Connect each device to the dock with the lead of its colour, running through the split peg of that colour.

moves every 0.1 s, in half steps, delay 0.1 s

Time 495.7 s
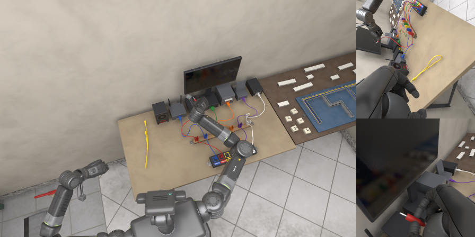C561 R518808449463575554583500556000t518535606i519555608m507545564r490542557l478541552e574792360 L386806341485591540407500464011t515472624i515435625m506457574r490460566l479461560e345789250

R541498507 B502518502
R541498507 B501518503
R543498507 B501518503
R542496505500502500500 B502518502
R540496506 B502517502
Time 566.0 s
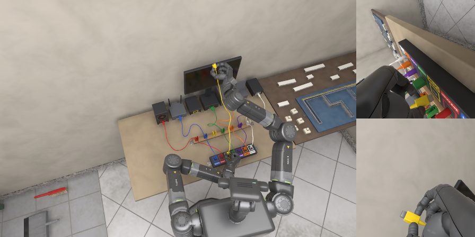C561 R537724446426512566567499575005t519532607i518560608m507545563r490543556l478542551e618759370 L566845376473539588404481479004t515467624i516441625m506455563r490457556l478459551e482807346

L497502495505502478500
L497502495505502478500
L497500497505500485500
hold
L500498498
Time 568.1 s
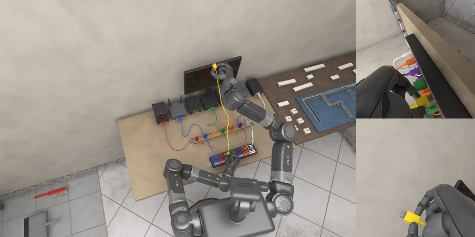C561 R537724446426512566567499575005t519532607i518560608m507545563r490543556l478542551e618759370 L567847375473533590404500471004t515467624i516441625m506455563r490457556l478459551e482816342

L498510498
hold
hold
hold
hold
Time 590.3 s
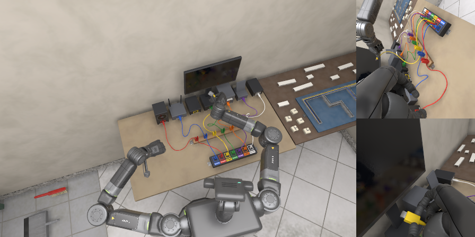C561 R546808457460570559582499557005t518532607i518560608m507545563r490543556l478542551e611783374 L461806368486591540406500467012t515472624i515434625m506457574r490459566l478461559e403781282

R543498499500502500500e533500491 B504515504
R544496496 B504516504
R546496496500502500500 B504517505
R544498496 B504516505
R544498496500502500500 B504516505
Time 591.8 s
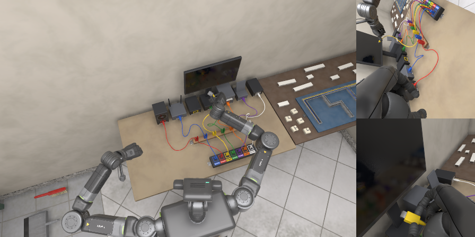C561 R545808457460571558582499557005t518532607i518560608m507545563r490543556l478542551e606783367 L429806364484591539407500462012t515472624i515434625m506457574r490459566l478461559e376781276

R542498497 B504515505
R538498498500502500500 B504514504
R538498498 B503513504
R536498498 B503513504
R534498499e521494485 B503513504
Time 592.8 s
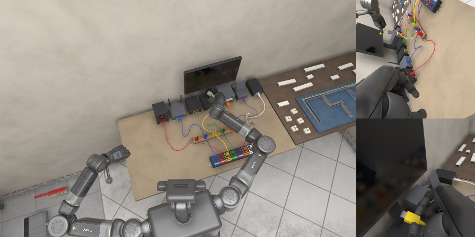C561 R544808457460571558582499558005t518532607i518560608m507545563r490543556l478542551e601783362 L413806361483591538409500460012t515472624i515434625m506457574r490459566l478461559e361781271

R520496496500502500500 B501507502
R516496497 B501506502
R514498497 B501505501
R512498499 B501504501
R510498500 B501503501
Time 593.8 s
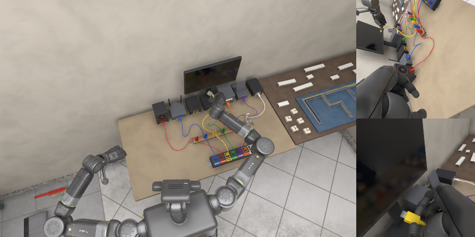C561 R544808457460571558582499557005t518532607i518560608m507545563r490543556l478542551e599783359 L408806360483591538409500459012t515472624i515434625m506457574r490459566l478461559e357781270

R459556464490512494500
R452568457489514494500
R445582455488516492500
R447586454486516493500e450524532
R454588457483516489500 L500498498502498500500
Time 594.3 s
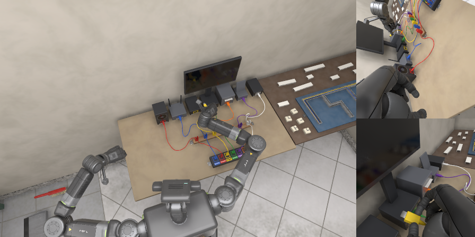C561 R533826447471578555588500547005t518532607i518560608m507545563r490543556l478542551e591788365 L408806360483591538409500459012t515472624i515434625m506457574r490459566l478461559e357781270

R463592463479518488500 L502498498504496499500
R476596473476518485500t500505497i501494497 L501498496506494499500
R487594480474516483500e439530522 L501498496507494496500
R495574487477512487500 L502498498507496496500
R498552492482508492500t500506497i501493496 L502498498506496499500
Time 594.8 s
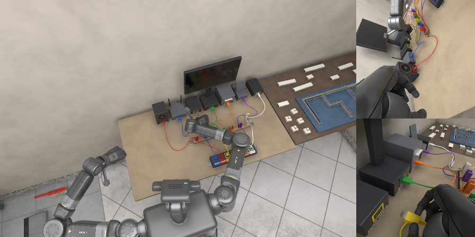C561 R526852439489590541594496534005t518532607i518560608m507545563r490543556l478542551e576797372 L408806360483589541411504455012t515472624i515434625m506457574r490459566l478461559e357782267

R501528496490504494500t500505497 L502498498
R503508497
R502498498500500500500i501494497
hold
R500498500
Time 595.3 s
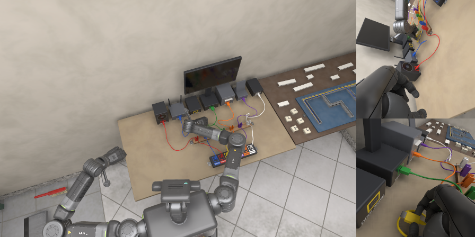C561 R526857438493593536595495531005t518532607i518560608m507545563r490543556l478542551e571800373 L408806360482589543411505454012t515472624i515434625m506457574r490459566l478461559e357782266

hold
hold
hold
L500498498
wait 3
R495498522
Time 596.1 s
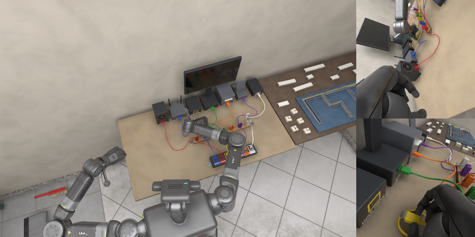C561 R526858439493593536595495531005t518532607i518560608m507545563r490543556l478542551e571800373 L408806360483589543411505454012t515472624i515434625m506457574r490459566l478461559e357782266

R486498546502502498500
R481498555 L502498500
R484496549502500498500t501506497i502492496
R494496528t501508496i502491495
Rt500505498i501494497
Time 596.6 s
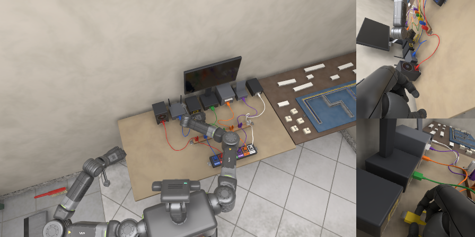C561 R523858449495593536595494530005t518532607i518560608m507545563r490543556l478542551e562800376 L408807361482589543411504454012t515472624i515434625m506457574r490459566l478461559e357782266

hold
R502498498
hold
hold
R502500500
R502500502
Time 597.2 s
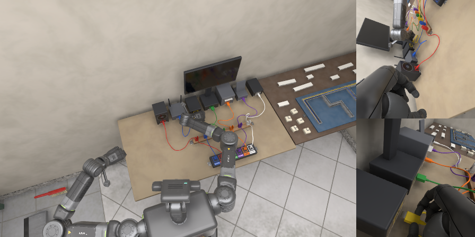C561 R522858450495593536595493531005t518532607i518560608m507545563r490543556l478542551e561800376 L408806360482589543411505454012t515472624i515434625m506457574r490459566l478461559e357782266

hold
hold
hold
R500496500502502502500
R498496502
R497496505
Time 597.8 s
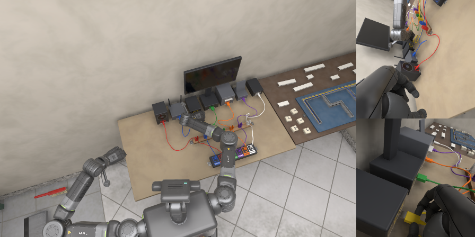C561 R522858451495593537595494530005t518532607i518560608m507545563r490543556l478542551e560800376 L408806360482589543411505454012t515472624i515434625m506457574r490459566l478461559e357782266

R498498509
R498498509e485492505
R498498509
R497496507t502506497i502492496
Rt503508496i502491495
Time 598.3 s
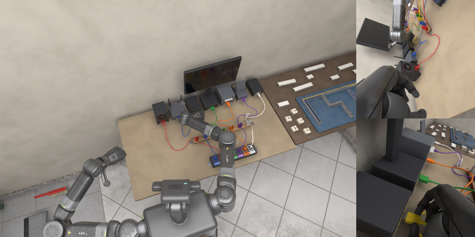C561 R522857453495593537595494530005t517532606i518560608m507545563r490543556l478542551e558799376 L408806360482589543411505454012t515472624i515434625m506457574r490459566l478461559e357782266

Rt503509496i502490495
Rt503510496i502489494
Rt502511495i502487493
Rt502512494
hold
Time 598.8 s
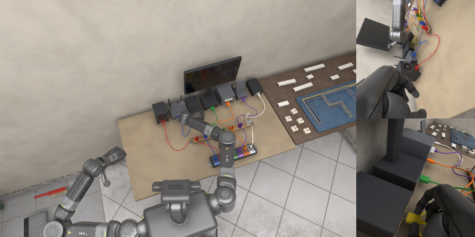C561 R522857453495593537595494530005t517533606i519560608m507545563r490543556l478542551e558799376 L408806360482589543411505454012t515472624i515434625m506457574r490459566l478461559e357782266

hold
R500500502504502501500
R499500504507504505500t503518490i504482488r500500501
R499500506505504503500t504521487i505479485
R498500509502504502500t504522487i505478485
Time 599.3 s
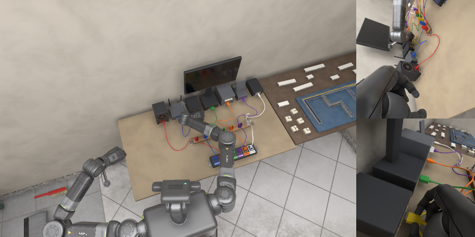C561 R521858453494592540596494528005t517533606i518560608m507545563r490543556l478542551e558800376 L408806360482589543411505454012t515472624i515434625m506457574r490459566l478461559e357782266

R496498511
R495498513500502502500t505522487r500500499
R493498514500502502500
R494500511500502500500
R496496509
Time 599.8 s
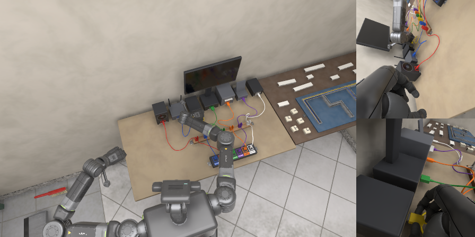C561 R521858455494591540597495525004t515534606i518560609m507545563r490543556l478542551e555800377 L408806360482589543411505454012t515472624i515434625m506457574r490459566l478461559e357782266

hold
hold
R497498507500504502500
R497502507499508506500
R497504507499508506500
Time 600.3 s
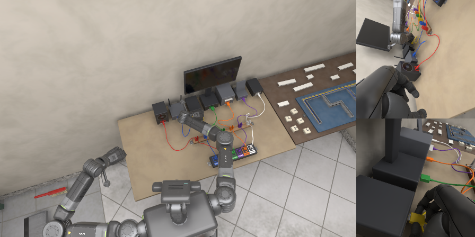C561 R521858455495591540597496523004t515534605i518560609m507545563r490543556l478542551e554800377 L408806360482589543411505454012t515472624i515434625m506457574r490459566l478461559e357782266

hold
R499500504
R499492504
R499488506
R497488507
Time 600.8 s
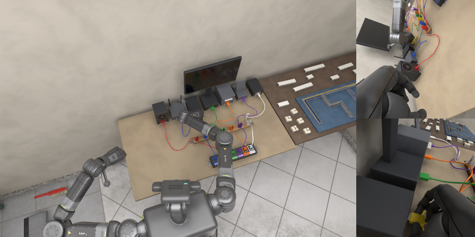C561 R520858455494591540598498520004t515534606i518560608m507545563r490543556l478542551e554800377 L408806360482589543411505454012t515472624i515434625m506457574r490459566l478461559e357782266

R499492506t507521488i505478484
R499500504
R499504506
R499504506
R499498504
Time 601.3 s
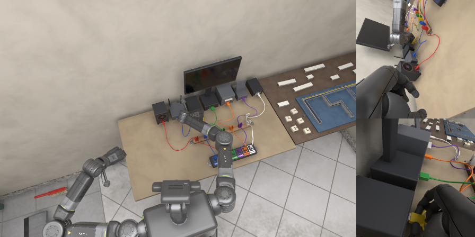C561 R520858455494591540598498520004t516534605i518560608m507545563r490543556l478542551e554801377 L408806360482589543411505454012t515472624i515434625m506457574r490459566l478461559e357782266

R499492504
R499488506
R499488506
R499492506
R499500504
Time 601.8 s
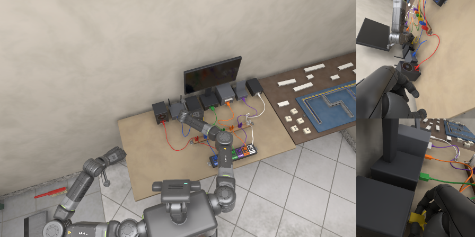C561 R520858455494592540598498520004t516534606i518560608m507545563r490543556l478542551e554801377 L408806360482589543411504454012t515472624i515434625m506457574r490459566l478461559e357782266

R499504504
hold
R499498504
R499492504
R499488504
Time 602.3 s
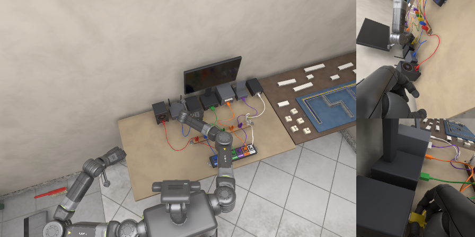C561 R520858455494591540598498520004t517534606i518560608m507545563r490543556l478542551e553801377 L408806360482589543411505454012t515472624i515434625m506457574r490459566l478461559e357782266

R499488506
R499490506
R499494506
R499496504
hold
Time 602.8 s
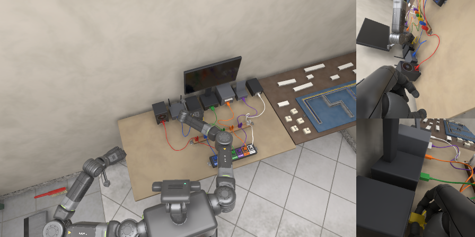C561 R520858455494592540598498520004t517534606i518560608m507545563r490543556l478542551e553801377 L408806360482589543411505454012t515472624i515434625m506457574r490459566l478461559e357782266

hold
Rt507521489
hold
hold
R499498506500500502500
R501502506499498506500
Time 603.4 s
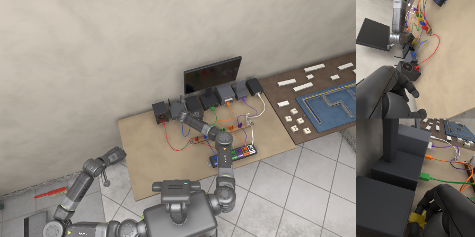C561 R520858455494591540598498520004t517534606i518560608m507545563r490543556l478542551e553801377 L408806360482589543411505454012t515472624i515434625m506457574r490459566l478461559e357782266

R501504506
R501504506501498504500
R499498506
R499490506
R501486506
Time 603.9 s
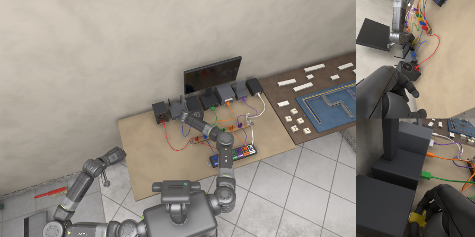C561 R520859455490591540598501522004t518533606i518559608m507545563r490543556l478542551e555801376 L408806360482589543411505454012t515472624i515434625m506457574r490459566l478461559e357782266

hold
R499492506
R499498506
R499502506
R501502506
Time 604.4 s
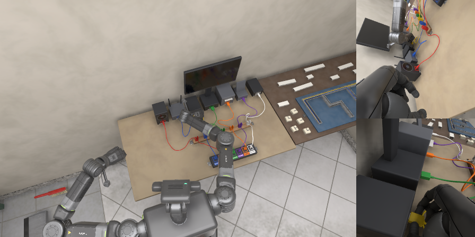C561 R520858455490591540598501522004t518533606i518559608m507545563r490543556l478542551e555801376 L408806360482589543411505454012t515472624i515434625m506457574r490459566l478461559e357782266

R501498506
R501492506
R501488506
R501486506
R501490506
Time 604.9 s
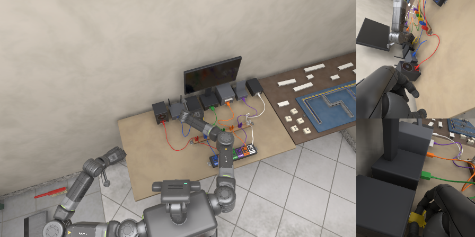C561 R520858455490591539598502522004t518533606i518559608m507545563r490543556l478542551e555801376 L408806360482589543411505454012t515472624i515434625m506457574r490459566l478461559e357782266

R499498506
R499502506
R501502506
R501498504
R501492506
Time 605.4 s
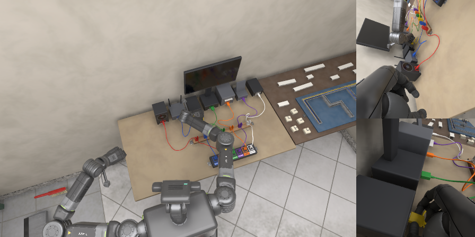C561 R520859455490591540598501522004t518533606i518559608m507545563r490543556l478542551e555802376 L408806360482589543411505454012t515472624i515434625m506457574r490459566l478461559e357782266

R501488506
R501486506
R501490506
R501498506
R499502506
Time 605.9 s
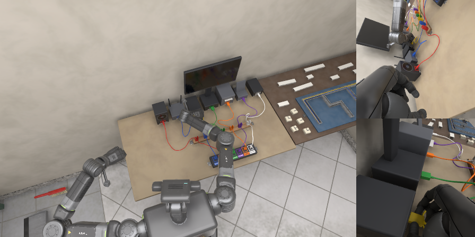C561 R520858455490591539598502522004t518533606i518559608m507545563r490543556l478542551e555801376 L408806360482589543411504454012t515472624i515434625m506457574r490459566l478461559e357782266

R501502506
hold
R501496506
hold
R501494506
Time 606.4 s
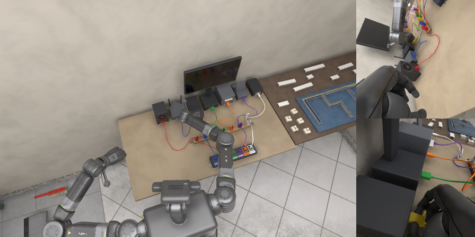C561 R520858455490591540598501522004t518533606i518559608m507545563r490543556l478542551e555802376 L408806360482589543411505454012t515472624i515434625m506457574r490459566l478461559e357782266

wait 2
R501494504t503511495i503488493
R502494502t500500499i500499500
Rt499499500i499501500
R500490502t499498500
R504476491t500497500i499501499
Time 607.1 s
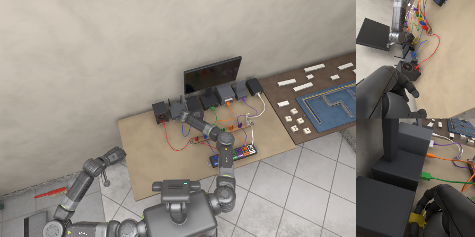C561 R520858455490591540598501522006t518532606i519561609m507545563r490543556l478542551e556802376 L408806360482589543411505454012t515472624i515434625m506457574r490459566l478461559e357782266

R508454480t501497500i500502499
R515430468502494502500t500494500i499507499m500499504r500498504l500498503
R526416461509484502500t500497500i499506500m500499506r500499503l500499503
R538418461515474505500t499498500m500500506r500498507l501498506e605466475
R545424461520464508500m499500506r500500504l500500504e619466462
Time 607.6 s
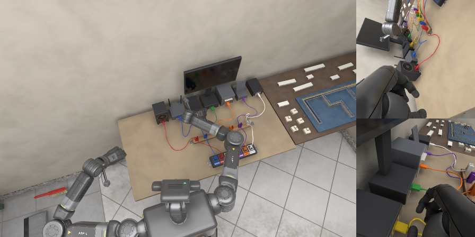C561 R524843449486589543596501529014t518526606i517567608m507544567r490542559l478541553e567797375 L408806360483589543411505454012t515472624i515434625m506457574r490459566l478461559e357782266

R547430463522458507500m499500505r500500504l500500503e621470447
R546434465522458507500m500499504r500500502l500500502
R544432466522458507500r500500502
R540438467522462507500m500500502
R531450473518470506500m500500501r500499501l501500501
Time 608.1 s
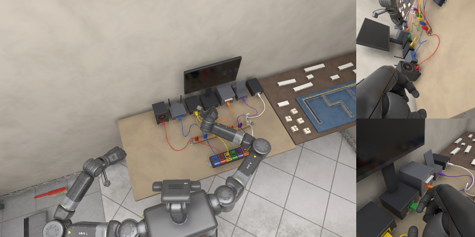C561 R535824440463578551579497562014t517526606i517568608m506543573r490541564l478540558e597789360 L408806360482589543411505454012t515472624i515434625m506457574r490459566l478461559e357782266

R522462481513478505500r500499501
R512480489507488503500
Rr500500501l500499501
Rr500500501
hold
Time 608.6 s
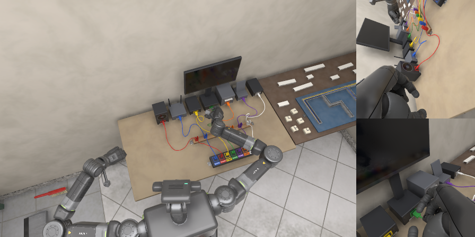C561 R538818436454572551570494571014t517526606i517568608m506543574r490540566l479539559e608786349 L408806360482589543411504454012t515472624i515434625m506457574r490459566l478461559e357782266

R500500502
R507514513493510497500t500503500i500497499m500500499r500500499l500500499
R516530527484522493500t500500501i500499500m499500500r499500500l501500500
R522546542477532491500t500503499i500497499m500500499r500500499l500500499
R528556553473540488500t500499500i500501500m500500501r500500501l500500501e437508559
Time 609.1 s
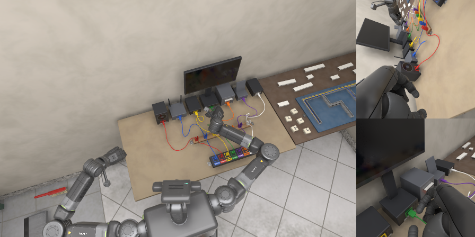C561 R541822440461577550577497564012t517527606i517566607m506543574r490540566l479539559e605787353 L408806360482589543411504454012t515472624i515434625m506457574r490459566l478461559e357782266

R531564559468546486500
R531564559468546486500t500499501
R528572551473540488500
R522578544479534490500
R513576532486522493500
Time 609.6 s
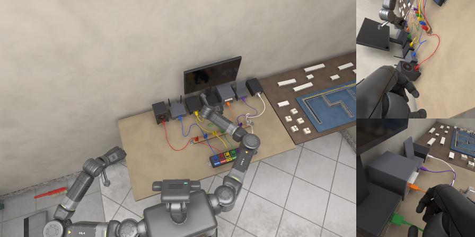C561 R550841455487592537595501531013t517527607i517567607m506543574r490540567l478539560e585791368 L408806360482589543411504454012t515472624i515434625m506457574r490459566l478461559e357782266

R506568519493510497500e454522516
R503560512500504498500
R500548508
R498530502500500500500
hold
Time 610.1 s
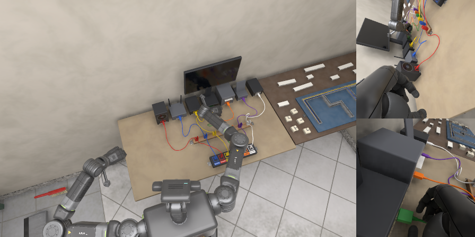C561 R551858459492594533597500524013t517527607i517567607m506543574r490540567l478539560e573798373 L408806360482589543411504454012t515472624i515434625m506457574r490459566l478461559e357782266

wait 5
R502496498
hold
hold
hold
R502498498t500505500i500496501
hold
Ri500495500
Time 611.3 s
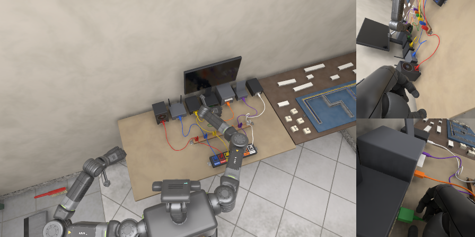C561 R551858459492594533597500524012t517528607i517566608m506543574r490540567l478539560e573799372 L408806360482589543411504454012t515472624i515434625m506457574r490459566l478461559e357782266

Ri501494500
Ri501494500
Rt500496500i501495500
Rt500496499i500494499
Ri500494499
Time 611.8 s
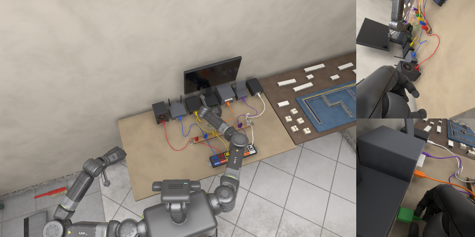C561 R551858459492594533597500524004t517532607i519558608m506543574r490540567l478539560e573799372 L408806360482589543411504454012t515472624i515434625m506457574r490459566l478461559e357782266

R499498496
R495498497i501495499
R494498501t500501500i500499499r500500499l501500499
R495498503t501505499i501496498m500500498r500500498l501500498
R493496506t501509497i502493495m500500497r500500497l501500497
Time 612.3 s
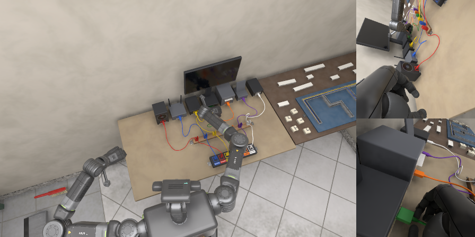C561 R551859459492594533597500524005t517529606i519553608m506543574r490540566l479539560e573799373 L408806360482589543411504454012t515472624i515434625m506457574r490459566l478461559e357782266

R493496508t501511496i502490494m500500497r500500497
R490496510t501509496i501489494m500500497r500500497l501500497
R487496513m500500497r500500497
R487494513t501507497m500500497r500500497l501500498
R485494516t501507497i501488494m500500497r500500497l500500498
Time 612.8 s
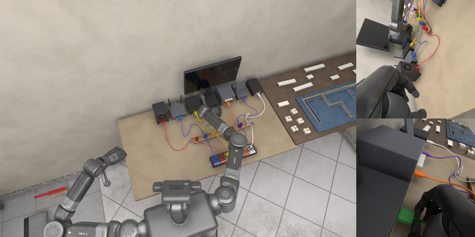C561 R551859460493594533597500523000t517536604i520552607m506543570r490540562l479539556e571799373 L409806360482589543411504454012t515472624i515434625m506457574r490459566l478461559e357782266

Rt502508497m500500497l500500498
Rm500500497r500501497l500500498
hold
Rm500500497l500501498
R487496513i502488493m500501498l500501499
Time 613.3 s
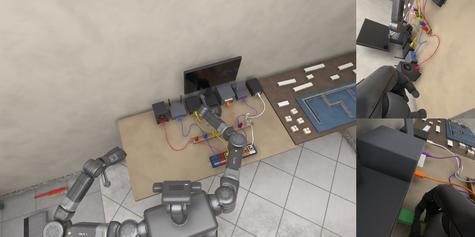C561 R551859460493594533597500522000t516536605i520552608m506543565r490541558l479539553e571799373 L409806360482589543411504454012t515472624i515434625m506457574r490459566l478461559e357782266

R494496501500498500500t502504498i501494496m500500501r500500501l500500501
R504498491500500500500t502496501i499506499m500500506r500499504l500499503
R504498489t501492502i498515500m500500510r500499508l500499506
R502494491t500490502i498516500
R505474487i499511501m500500505r499501504
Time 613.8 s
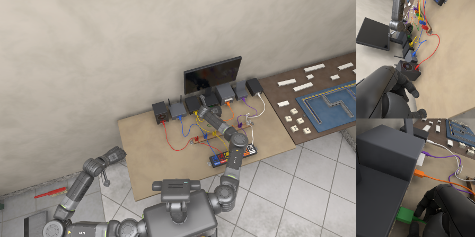C561 R551859459492594533597500523007t518531606i518561607m506543571r491540563l479539556e573799373 L408807361482589543411504454012t515472624i515434625m506457574r490459566l478461559e357782266

R509452477t500497500i500503500r499500502l500500502
R514430468502496502500r500500501e550466485
R514414462505488505500e568460475
R519404457510476508500e587460458
R523402454515468511500e601462439
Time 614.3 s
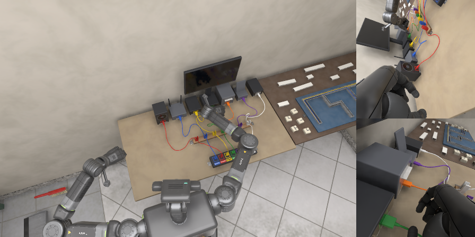C561 R554843452488593535596501528014t518526607i518568608m506543574r490540566l478539559e584793369 L408806360482589543411505454012t515472624i515434625m506457574r490459566l478461559e357782266

R524400452517462513500
R524402452519460512500
R523406456517462513500
R520414459515464511500
R515428466514470509500
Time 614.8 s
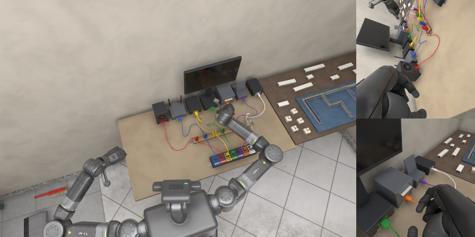C561 R559817440466584542581504559014t518526607i518568608m506543574r490540566l478539559e608784350 L408806360482589543411504454012t515472624i515434625m506457574r490459566l478461559e357782266

R511446475512478508500
R506470489
R501488496500496502500
hold
R500500500
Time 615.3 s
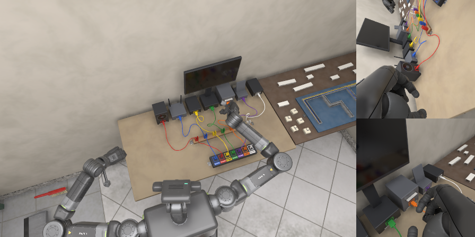C561 R560808436457580542572503570014t518526607i518568608m506543574r490540566l478539559e615782340 L408806360482589543411504454012t515472624i515434625m506457574r490459566l478461559e357782266

hold
hold
R500500500
hold
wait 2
B499498496
